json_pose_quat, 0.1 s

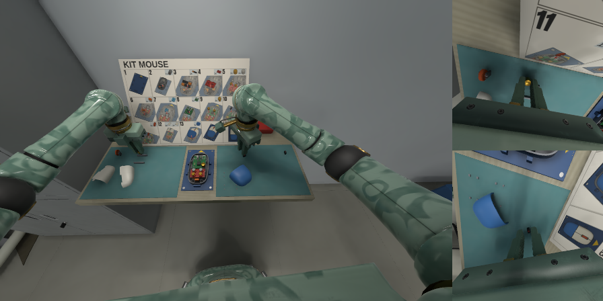R 519 -108 51, 0 0 -100, 91 40 0, 16. L 580 297 25, 0 0 -100, -9 -100 0, 12. Base. Head -6 51. Camera 167 -8 486, 63 -7 -77, -11 -99 0
{"right": {"position": [0.519, -0.108, 0.051], "rotation": [0.000, -0.546, -0.838, -0.001], "gripper": 0.016}, "left": {"position": [0.580, 0.297, 0.025], "rotation": [0.000, -0.999, 0.044, 0.002], "gripper": 0.012}, "base": [0.000, 0.000, 0.000], "head": [-0.106, 0.885]}

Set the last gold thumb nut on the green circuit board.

{"left": {"position": [0.576, 0.287, 0.037], "rotation": [0.000, -1.000, 0.022, 0.002], "gripper": 0.007}, "base": [0.000, 0.000, -0.001]}
